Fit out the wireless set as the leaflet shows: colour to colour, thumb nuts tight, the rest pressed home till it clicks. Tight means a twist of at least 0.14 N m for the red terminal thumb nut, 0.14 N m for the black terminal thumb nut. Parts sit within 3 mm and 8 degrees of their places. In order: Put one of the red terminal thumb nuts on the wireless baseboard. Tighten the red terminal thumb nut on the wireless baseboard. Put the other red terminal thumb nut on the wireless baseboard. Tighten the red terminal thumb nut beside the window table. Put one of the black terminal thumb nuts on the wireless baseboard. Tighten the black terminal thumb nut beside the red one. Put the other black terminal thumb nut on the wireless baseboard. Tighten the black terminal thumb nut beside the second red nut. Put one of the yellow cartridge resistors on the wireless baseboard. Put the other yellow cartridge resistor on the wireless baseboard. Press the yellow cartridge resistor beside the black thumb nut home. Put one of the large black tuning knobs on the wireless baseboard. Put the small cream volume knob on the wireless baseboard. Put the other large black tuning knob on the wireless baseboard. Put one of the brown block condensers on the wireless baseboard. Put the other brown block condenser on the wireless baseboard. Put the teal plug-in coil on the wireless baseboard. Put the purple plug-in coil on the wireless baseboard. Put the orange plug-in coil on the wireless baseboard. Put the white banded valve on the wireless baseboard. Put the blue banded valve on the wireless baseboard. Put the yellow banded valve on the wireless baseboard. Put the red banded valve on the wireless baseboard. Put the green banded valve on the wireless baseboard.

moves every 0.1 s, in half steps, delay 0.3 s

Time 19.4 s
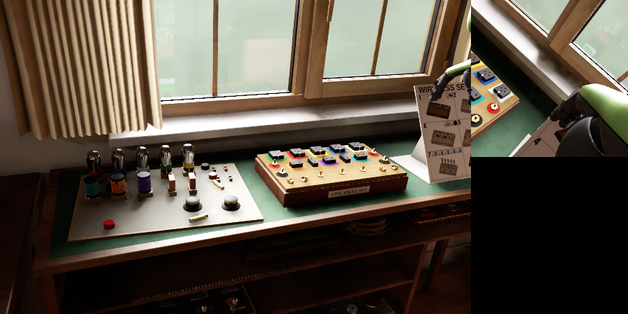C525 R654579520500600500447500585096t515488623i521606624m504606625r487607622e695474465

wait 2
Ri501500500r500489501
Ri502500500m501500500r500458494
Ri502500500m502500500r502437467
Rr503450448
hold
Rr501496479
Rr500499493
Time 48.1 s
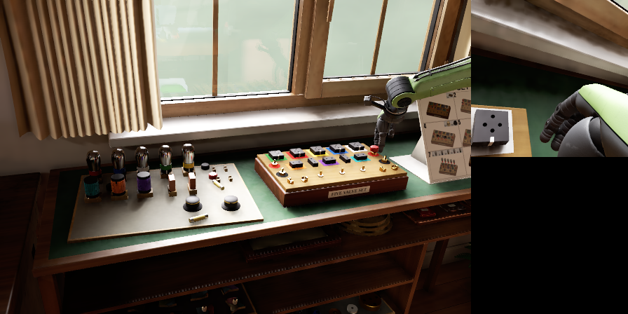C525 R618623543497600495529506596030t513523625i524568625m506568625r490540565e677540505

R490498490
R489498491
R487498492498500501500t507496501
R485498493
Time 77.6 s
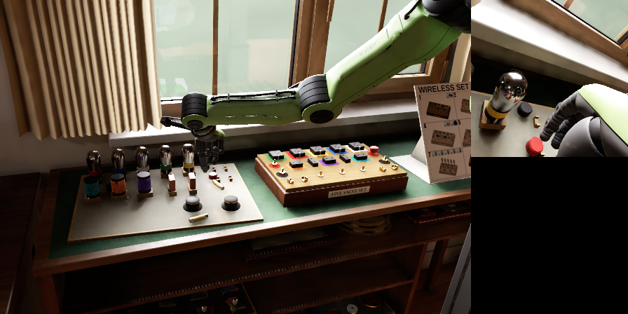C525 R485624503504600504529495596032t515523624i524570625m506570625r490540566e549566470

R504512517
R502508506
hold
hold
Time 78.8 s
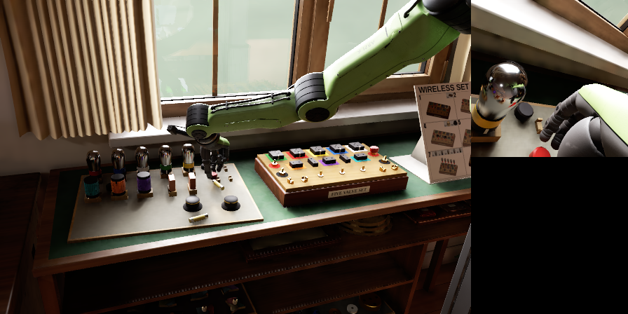C525 R487634511502600503536497593028t515525624i524568625m506568625r490540566e547564469

Rt500507499i500495500m500495499r500500499
Rt501512497i499493499m500494498r501500497
Rt501514496i499493498m500493497
Rt501515496i499492498m500493498r500500497
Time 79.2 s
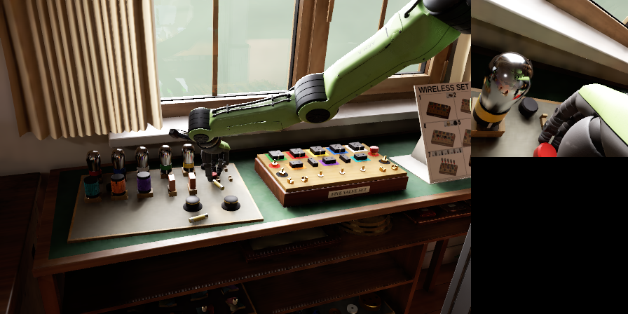C525 R487636512501600502534498594021t515528624i524565626m506565626r489540566e547565469

Rr500500497
hold
R502498499t502514496m500493497r500500497
R502490499502500499500
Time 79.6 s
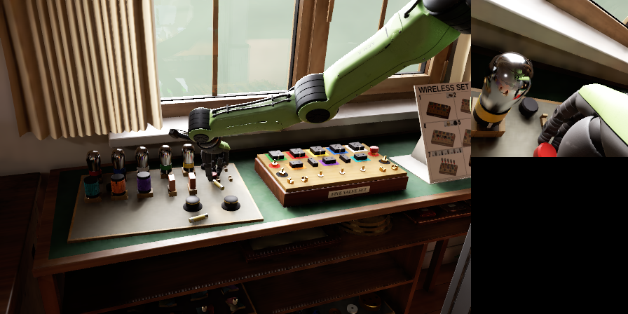C525 R487636512501600502534498594018t515530624i524563626m506564625r490540562e547565469

R500482500503500498500r500501497
R498478501504494499500
R501478502507486500500
R508478502510472501500r500501498
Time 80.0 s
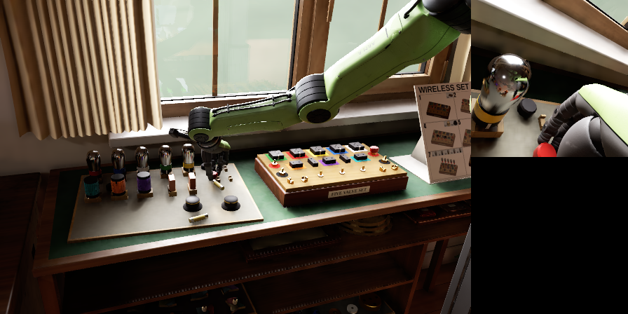C525 R488635512502600503534497594018t515530624i525563626m507563625r490540559e547565469

R516480502513460501500
R528486499516452502500
R539490498516448499500
R547496498514446496500
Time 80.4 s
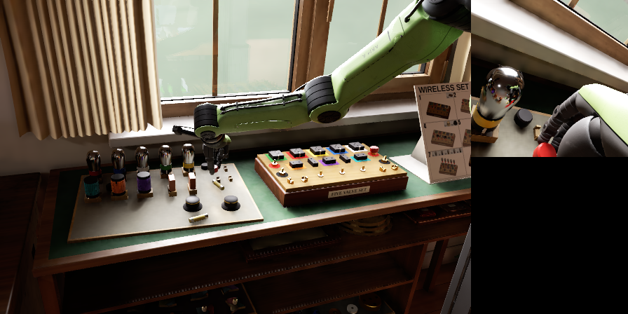C525 R488630512500600510519491598018t515530624i525563626m507563625r490542556e554566474

R548502497512446492500
R553510497508446490500
R553516497505448490500
R547518495502458489500
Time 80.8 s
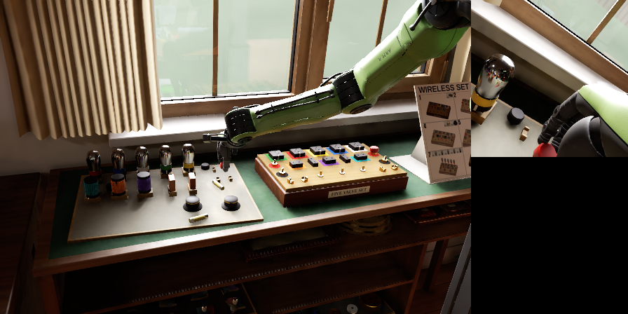C525 R497628513496598520480480596018t515530624i525563626m507563625r490542556e573565486

R537516495501468490500
R518510495498482494500
R506504498
hold
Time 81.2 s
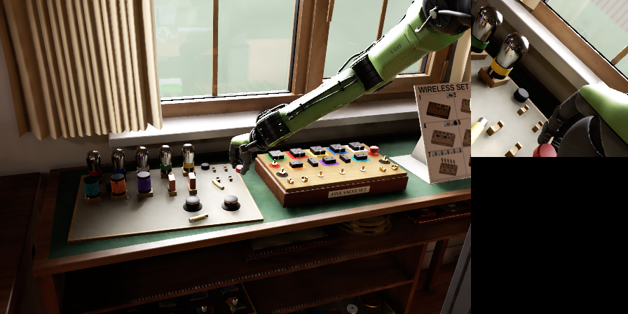C525 R508631512496597522446479582018t515530624i525563626m507563625r490542556e586555498

hold
hold
R500494500
R500482500e500484500
R500468500e501470497
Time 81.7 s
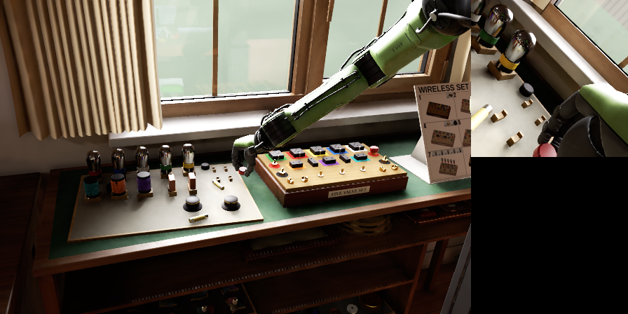C525 R510632512497598522442480579018t515530624i525563626m507563625r490542556e588552500

R500456500500500500500e500458500
R502448499e499450506
R500444500e497446507
R500446500e498448504
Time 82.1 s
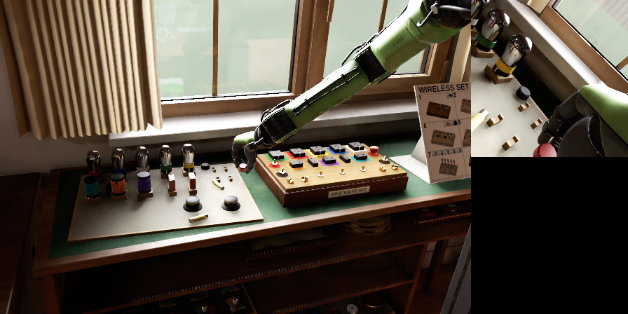C525 R510628512497598522442481579018t515530624i525563626m507563625r490542556e588548499

R500450500t502514496i498492497m499494498r500501500e499452503
R500454500e500456500
R500454500e500456500
R500456500e500458500
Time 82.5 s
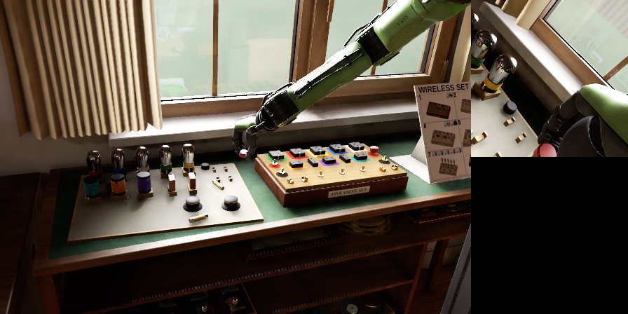C525 R510617512496597523442479579018t515530624i525563626m507563625r490542556e588537500

R500456500e500456500
R500452500e498454501
R500452500e498454501
R500454500e500456500
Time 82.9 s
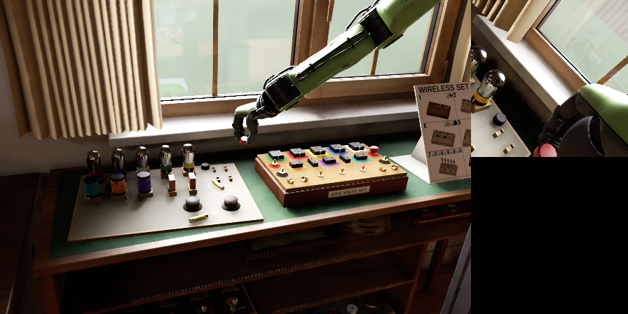C525 R510607512496597523442479579018t516530624i524563625m506563625r490543556e588527500

R500460500e501460497
R500468500e501468494
R500480500e499480496
hold
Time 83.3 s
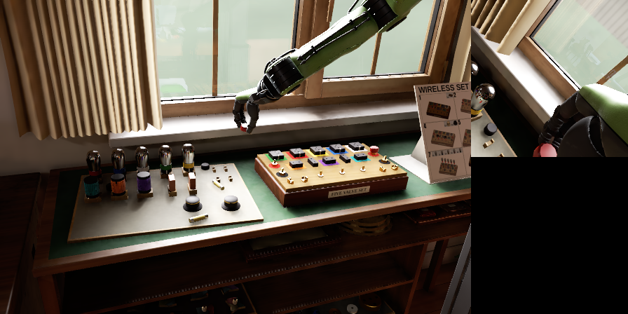C525 R510597512496597523442479579018t516530624i524563625m506563625r490543556e588517500

hold
R504502499501492497500
R510502501503482493500
R520504501504472488500
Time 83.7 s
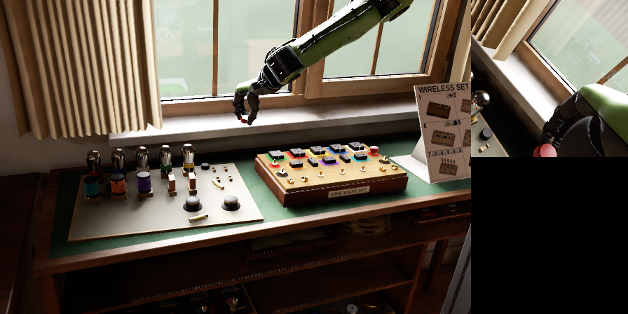C525 R510592512497598522442480579018t516530624i524563625m506563625r490543556e588512499

R529506500503462483500
R535514499501454480500
R539522498497450478500
R545532499491450479500
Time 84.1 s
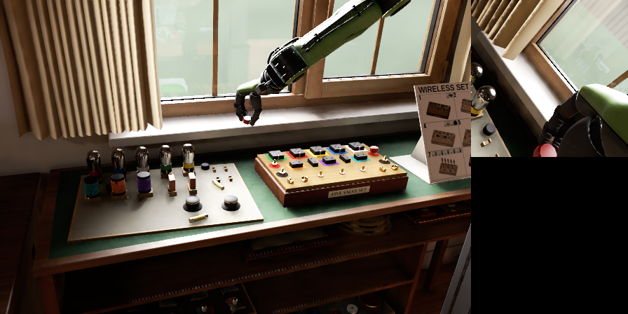C525 R512593512499597523432482571018t516530624i524563625m506563625r490543556e589509502

R549542502486454483500
R547554505479464490500
R544560505476474499500
R535560503474484507500
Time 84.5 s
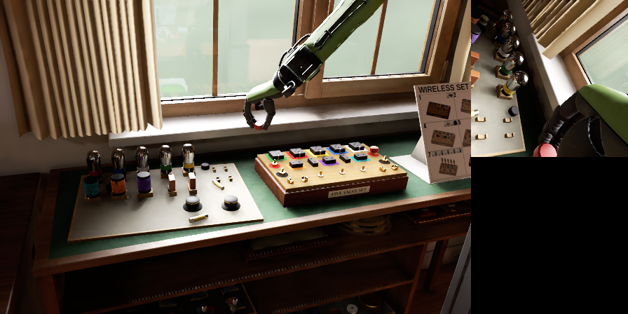C525 R520598512505597522409496541018t516530624i524563625m506563625r490543556e590498507

R527560501474492512500
R518550498483498511500
R508536497493500507500
R501518497498500504500
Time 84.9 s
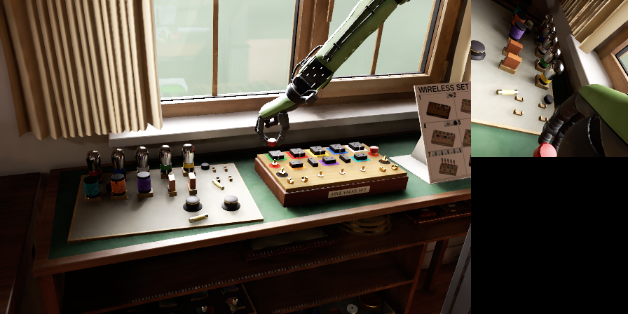C525 R530610513504600507402502521018t516530624i524563625m506563625r490543556e597504504

hold
R500500500
hold
hold
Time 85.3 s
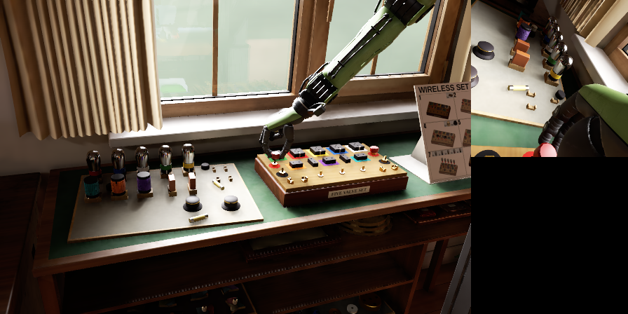C525 R532618512498600499402498520018t516530624i524563625m506563625r490543556e601514499

R499502498
R499504498502500499500
R501508497503500501500
R502510499t501514496
R500510500
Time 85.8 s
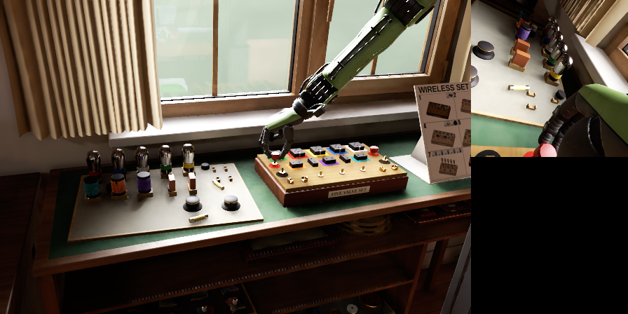C525 R532619512498600499402498520018t516530624i524563625m506563625r490543556e601514499

R500510500501500502500
R502510499
R499508498
hold
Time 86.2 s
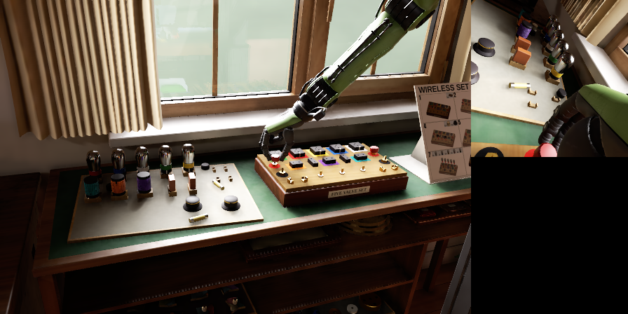C525 R532621512497600501402497520018t515530624i524563625m506563625r490543556e601516497

R502500499
hold
hold
R499500498499516496500t503521492i498488496m500490496
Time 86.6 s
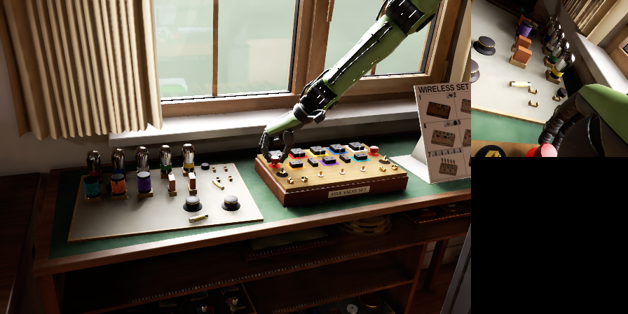C525 R532622512496600501402496520018t515530624i524563625m506563625r490543556e601518496

R496500498498534494500t503527490i498485495m500488495
R494500499497554492500m500487495
R496500498497570495500t504527490i497485495
R497500499499584498500t506528489
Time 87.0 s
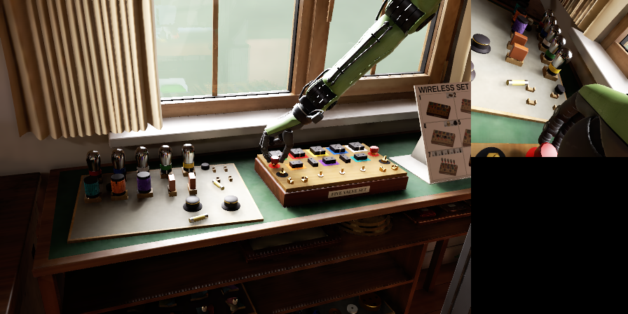C525 R532622512499600501404498528017t514531624i524563625m506563625r490543556e601518496

R499500498501590502500
R499500498505586504500
R499500498508578505500t504522493i498490497m500491497
R499500498507562503500t501507498i500496499m500497499
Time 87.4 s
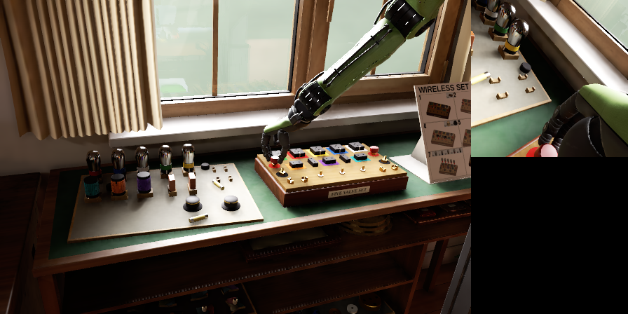C525 R532622512501600499433501574017t513530624i524562625m506563625r490543556e601520494

R499500498505544504500t500499500i500501500m500501500
R499500498504524502500t500498500i500502500m500502500
R499500498500506500500t501496500i499503499m500502499
R500502500499486498500t501496500i500503500m500503500
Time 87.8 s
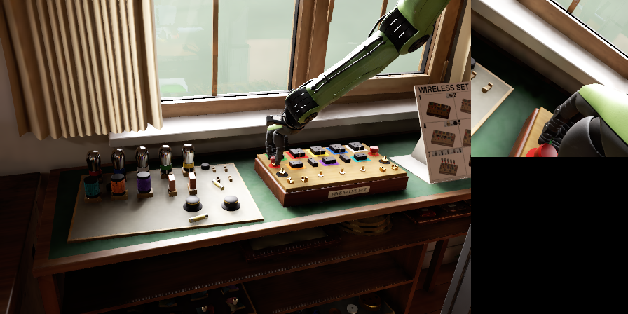C525 R532622512498600503478496598018t513530624i524563625m506564626r490543556e597528487

R501500502496466498500i500503500m500502500
R499500503495442496500i500501500m500502500
R500500500494428494500i500501500r500498504
R500500500495436496500t501500500r500499505
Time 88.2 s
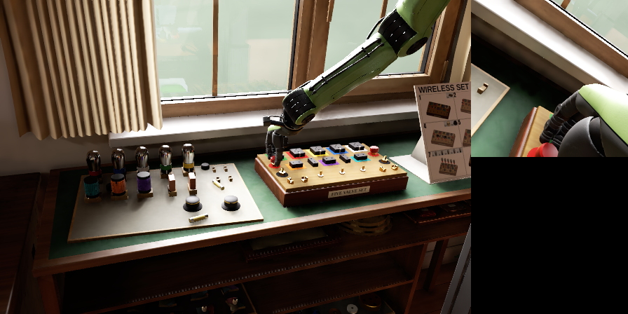C525 R532622512499600503477497597026t514525624i524567625m506567625r490543556e596529486

R500500500497454499500r500499506
R499502503498478501500r500499506
R498504504
R493504504r500499503
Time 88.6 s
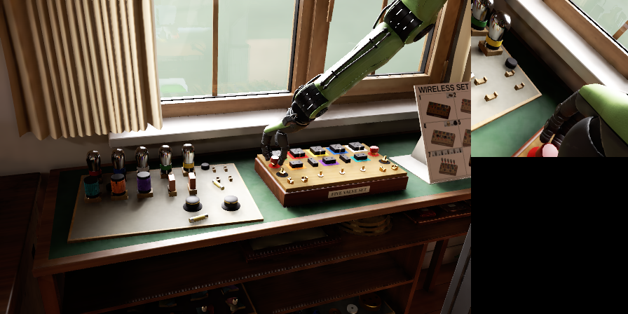C525 R532622512501600500436501577028t514525624i524568625m506569625r490542560e600523492

R489500502
R488500500501500502500t501501500r500500501
R488500500
R488500500t502504500
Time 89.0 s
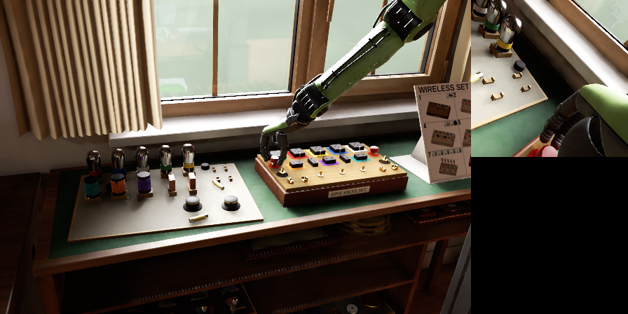C525 R531623513501600499432501573029t514524624i524568625m506569625r490540565e600522493

R488500500t503506500
R488500500t503507499
R489498502t503509499
R491498504503500501500t502510499
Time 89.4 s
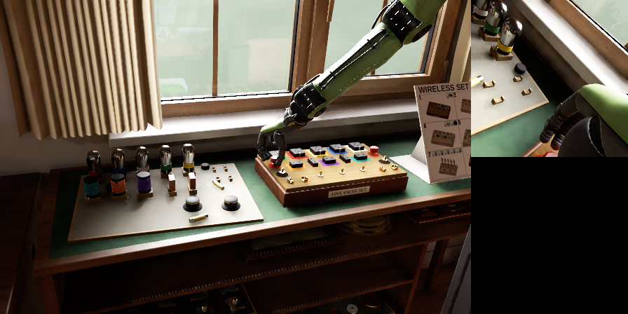C525 R529623512500600500431500573033t513520625i524568625m506569625r490540566e599523492

R489498505
R490500507t500510498
R493500507t498509498
R495500508t497508498
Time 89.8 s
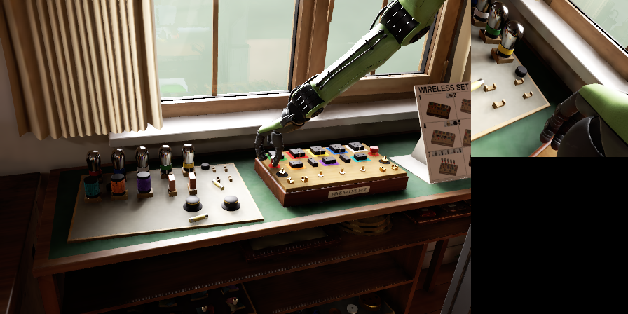C525 R527623512500600500431500573031t517522625i524568625m506569625r490540566e598524491

R495500510501500502500
R496500512t496505499
R498498511t495503499
R500498512t495501500
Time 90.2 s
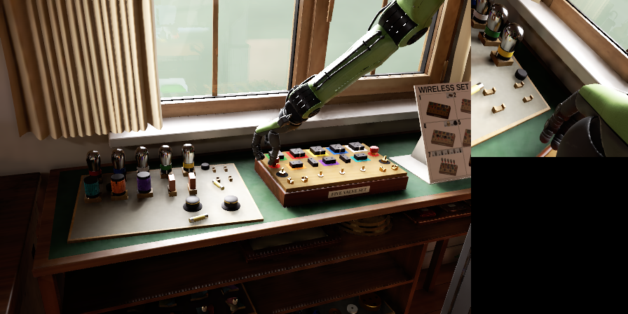C525 R525623513499600501431499573025t518528624i524568625m506569625r490540566e597524491

R502500513t495500500
R504500514502500499500t494498500
R506500513t494497500
R506500513t493496500
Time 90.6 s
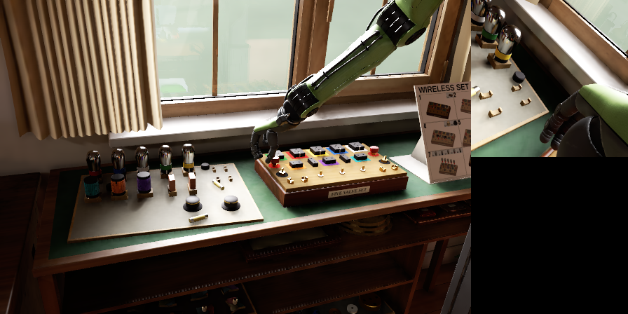C525 R524623515498600501431498573022t518530624i524568625m506569625r490540566e596524491

R509500513t493495500
R510502512t492494500
R512502511t492493500
R514502510t491491501
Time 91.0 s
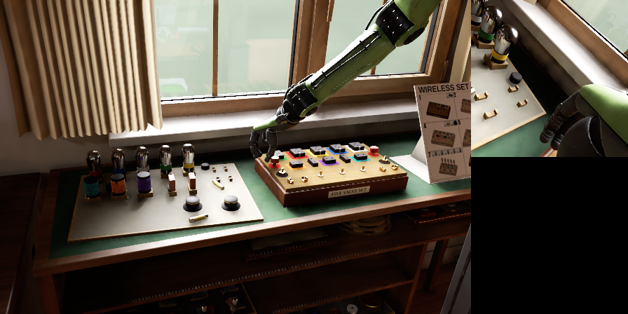C525 R524623516498600502431497573022t517531624i524568625m506569625r490540566e595524491

R515502512t491489501
R518502510t491487502
R519502507t492485502
R515502505t494482502
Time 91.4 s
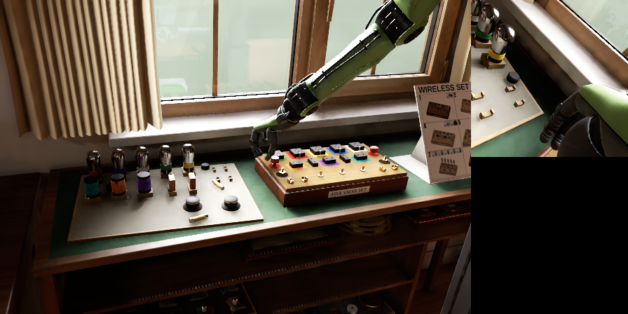C525 R524622518498600502431497573020t516533623i524568625m506569625r490540566e595524491

Rt498481503
Rt501481503
Rt505485502
R495500496t508490501
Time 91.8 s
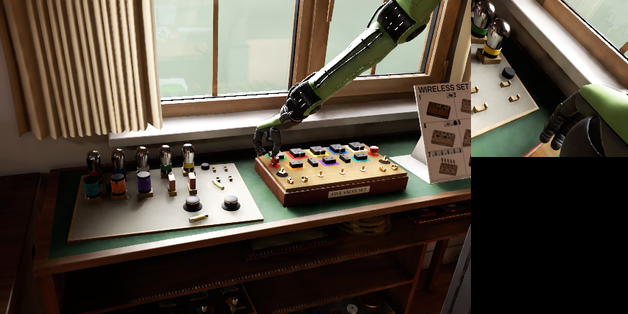C525 R527623520499600502431498573023t507529623i524568625m506569625r490540566e596523492

R494500494t510494501
Rt512498501
Rt514500501
Rt515502501
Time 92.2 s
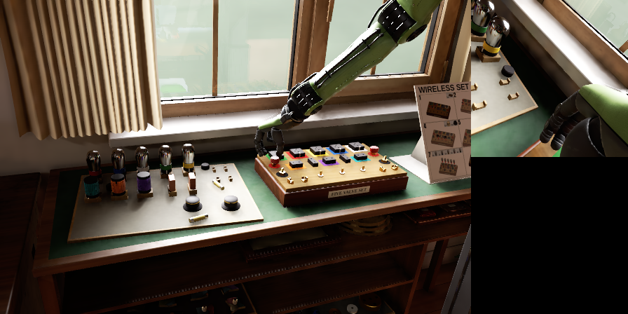C525 R528623520499600502431498573036t505517624i524568625m506569625r490540566e597523492

R496498493t515503501
R496498493t516504500
R497498492t516504500
R499498491t515504499
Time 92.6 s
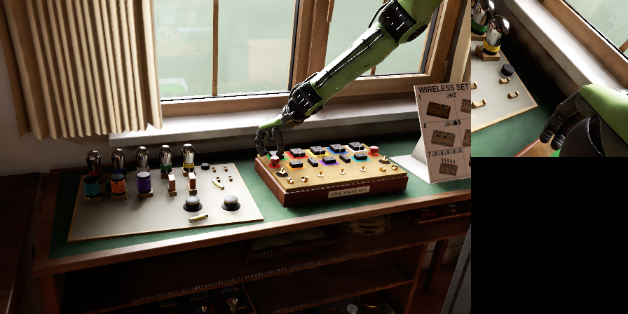C525 R528623520499600502431498572034t509519625i524568625m506569625r490540566e597523492

R498498489498502501500t514504500
R497498488
R497498485t512502500
R497498485498500501500
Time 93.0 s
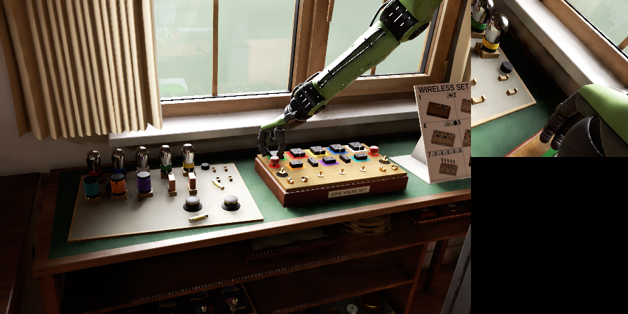C525 R530623520500600502431499572029t515524624i524568625m506569625r490540566e598522493

R497500485
R498500482498502501500m500499500
R499498479t510497500m500498500
R497498481498502501500t510496500
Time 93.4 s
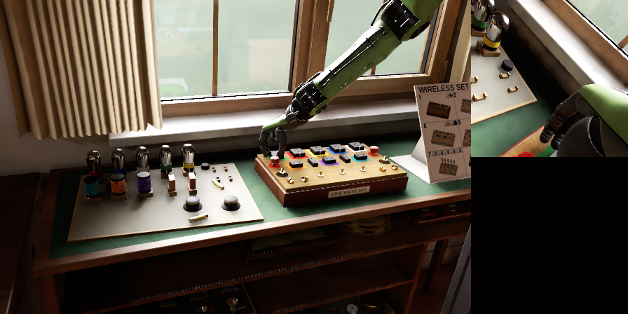C525 R531623520500600501431499572025t516528624i524568625m506570626r490540566e598521493

R494498480t510496500m500496499
R494500480t511498500m499495498
R494500483498502501500
R493500486t510504500m499496499
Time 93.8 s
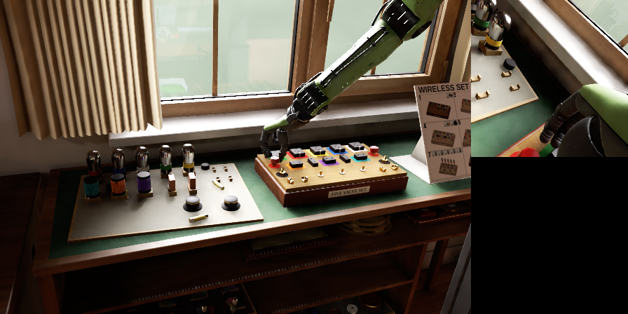C525 R532623518501600501431500573030t515524624i524568625m507571626r490540566e599521493

R492500488t507507499
R493500490t503508499m500501500
R492500491500500500500t501509499m501502501
R492500491t500509499
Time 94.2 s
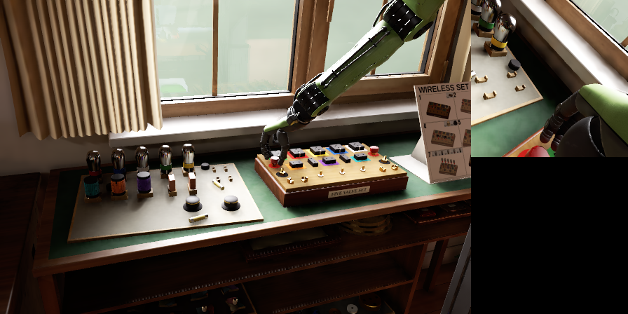C525 R532623515501600500431501573033t522519625i524568625m506566624r490540566e599522493

R492498491t498509499m500501501
R491498494t497509499
R491500497t496509499
R492500498t497509498
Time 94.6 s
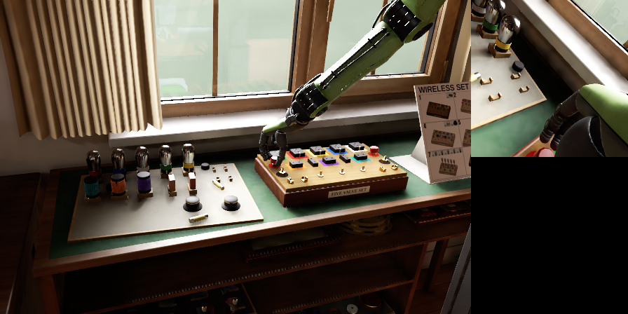C525 R531623513501600500431501573030t522522625i524568625m507568625r490540566e599522492

R493500500t497509498
R491500501t497509498
R491500504501500502500t497509498
R489498505t497509498
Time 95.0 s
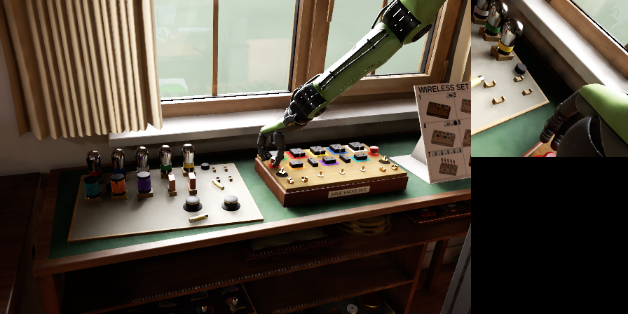C525 R529623512500600500431500573029t518524625i524568625m506568626r490540566e599523492

R490498507
R493500507t496509498
R495500508
R497500509502500499500
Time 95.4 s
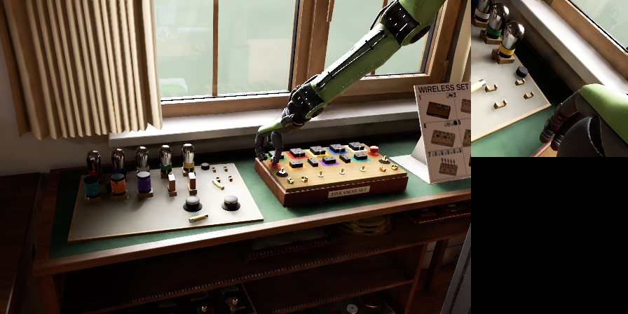C525 R527623512499600500431500573028t517525625i524568625m506568626r490540566e598524491

R496498512503500501500t495505498
R496500512
R497500514t494503498
R502500513t495501499
